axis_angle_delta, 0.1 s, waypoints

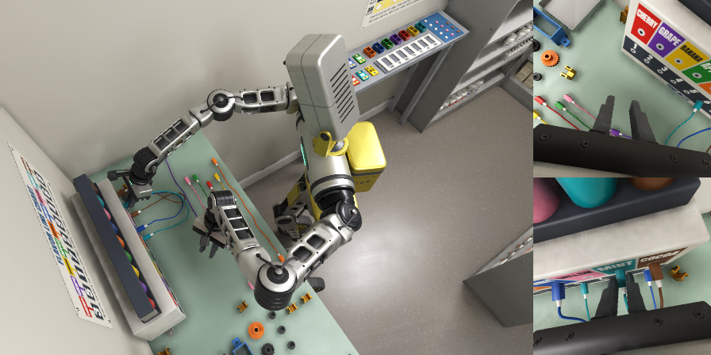R 685 -5 150, 46 23 -86, 44 -90 0, 14. L 431 214 198, 28 35 -89, 78 -63 0, 25. Base. Camera 349 559 1277, -11 -47 -88, -99 14 5

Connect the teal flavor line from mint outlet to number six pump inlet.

right position: -0.1 0.0 0.1; rotation: 0.25 -0.96 0.12 0.7; gripper: 2.5
left position: -0.1 -0.1 0.0; rotation: 0.74 -0.67 -0.03 0.2
base: -0.1 0.0 0.0
